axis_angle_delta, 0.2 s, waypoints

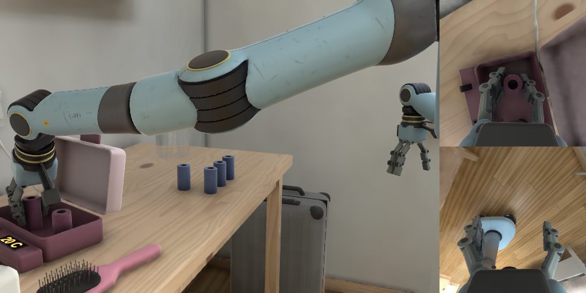R 507 -241 -29, -5 0 -100, 0 -100 0, 104. L 423 803 36, 48 9 -87, 19 -98 0, 29. Camera -474 803 351, 89 -39 -22, -40 -92 0

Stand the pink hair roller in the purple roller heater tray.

right position: 0.0 0.0 0.0
left position: 0.0 0.0 0.0; rotation: -0.17 0.98 0.11 0.1; gripper: 0.0
